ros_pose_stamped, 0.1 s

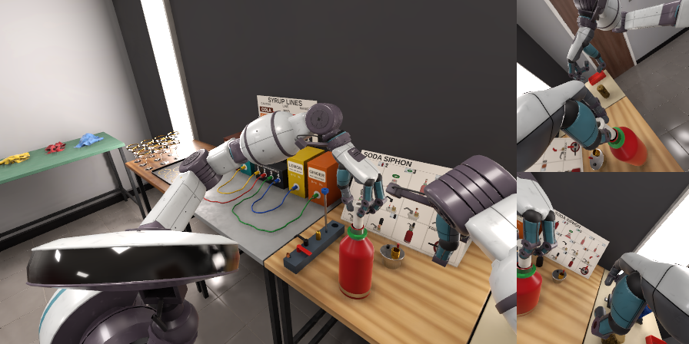R 668 -226 1155, 13 7 -99, 99 1 13, 33, tips 24 22 137, 24 95 139, 9 54 93. L 684 -9 1148, 0 -3 -100, -1 100 -3, 15, tips 22 -38 153, 30 -70 155, 6 -76 154. Base. Camera 117 -340 1577, 55 72 -43, 76 -65 -11
right_pose: {position: {x: 0.6684, y: -0.2258, z: 1.1551}, orientation: {x: 0.699, y: 0.711, z: 0.072, w: 0.023}}
right_gripper: {position: 0.0327}
right_thumb: {thumb_x: 0.0237, thumb_y: 0.0216, thumb_z: 0.1371}
right_index: {index_x: 0.0236, index_y: 0.0951, index_z: 0.1390}
right_middle: {middle_x: 0.0086, middle_y: 0.0543, middle_z: 0.0927}
left_pose: {position: {x: 0.6836, y: -0.0091, z: 1.1476}, orientation: {x: -0.003, y: 1.000, z: -0.015, w: 0.000}}
left_gripper: {position: 0.0146}
left_thumb: {thumb_x: 0.0218, thumb_y: -0.0380, thumb_z: 0.1531}
left_index: {index_x: 0.0300, index_y: -0.0704, index_z: 0.1548}
left_middle: {middle_x: 0.0063, middle_y: -0.0756, middle_z: 0.1539}
base: {forward: 0.0000, left: 0.0000, turn_left: 0.000}

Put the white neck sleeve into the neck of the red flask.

right_gripper: {position: 0.0330}
right_thumb: {thumb_x: 0.0237, thumb_y: 0.0218, thumb_z: 0.1367}
right_index: {index_x: 0.0238, index_y: 0.0944, index_z: 0.1385}
right_middle: {middle_x: 0.0086, middle_y: 0.0542, middle_z: 0.0928}
left_pose: {position: {x: 0.6830, y: -0.0083, z: 1.1416}, orientation: {x: -0.003, y: 1.000, z: -0.015, w: 0.000}}
left_gripper: {position: 0.0004}
left_thumb: {thumb_x: 0.0237, thumb_y: -0.0486, thumb_z: 0.1502}
left_index: {index_x: 0.0291, index_y: -0.0615, index_z: 0.1518}
left_middle: {middle_x: 0.0063, middle_y: -0.0735, middle_z: 0.1529}
